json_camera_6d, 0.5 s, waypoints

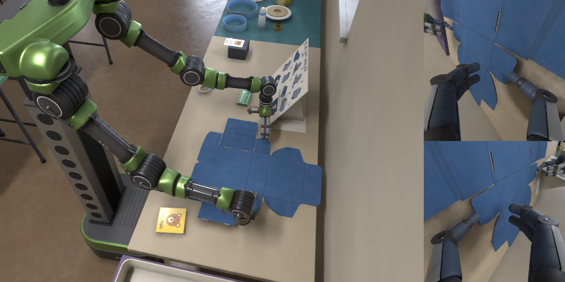R 155 253 1366, 32 -11 94, 25 -95 -19, 50, tips 0 -34 145, 12 33 146, -12 33 146. L 244 -22 1600, -5 100 -1, 5 1 100, 50, tips 0 34 145, 12 -33 147, -12 -33 147. Base. Camera 1243, -1 -66 -75
{"right": {"position": [0.155, 0.253, 1.366], "rotation": [-0.914, -0.300, 0.273, 0.253, -0.948, -0.194], "gripper": 0.050, "thumb": [0.000, -0.034, 0.145], "index": [0.012, 0.033, 0.146], "middle": [-0.012, 0.033, 0.146]}, "left": {"position": [0.244, -0.022, 1.600], "rotation": [-0.998, -0.047, 0.050, 0.050, 0.012, 0.999], "gripper": 0.050, "thumb": [0.000, 0.034, 0.145], "index": [0.012, -0.033, 0.147], "middle": [-0.012, -0.033, 0.147]}, "base": [0.000, 0.000, 0.000]}

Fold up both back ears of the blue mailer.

{"right": {"position": [0.155, 0.245, 1.363], "rotation": [-0.913, -0.299, 0.277, 0.228, -0.938, -0.260], "gripper": 0.049, "thumb": [0.000, -0.034, 0.145], "index": [0.012, 0.032, 0.147], "middle": [-0.012, 0.032, 0.147]}, "left": {"position": [0.243, -0.023, 1.593], "rotation": [-0.998, -0.047, 0.049, 0.045, 0.087, 0.995], "gripper": 0.050, "thumb": [0.000, 0.033, 0.145], "index": [0.012, -0.033, 0.147], "middle": [-0.012, -0.033, 0.147]}, "base": [0.000, 0.000, 0.000]}
